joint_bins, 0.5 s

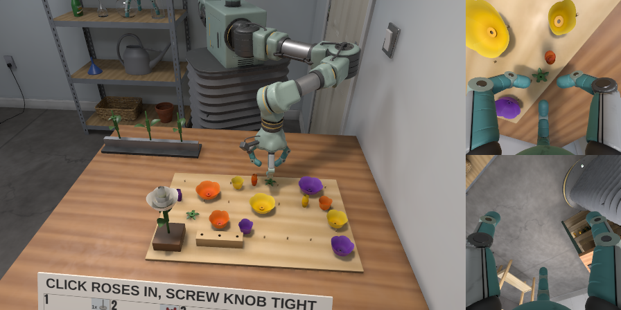R joints -1 136 8 108 -74 97 79, 348 -399 344, 0 0 -100, 0 100 0, 142, tips 0 -82 147, 71 41 147, -71 41 147. L joints 86 123 -95 112 -120 97 -91, 128 619 66, 0 -1 -100, 64 -77 0, 46, tips 0 31 133, 27 -15 133, -27 -15 133. Torso joints 313. Base. Camera 492 1307 672, -28 -76 -58, -94 34 0

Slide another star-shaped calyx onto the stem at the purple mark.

128 128 128 128 128 128 128 255 128 128 128 128 128 128 128 128 128 128 129 126 128 129 125 129 82 128 128 128 128 128 128 128 128 128 128 128 128 128
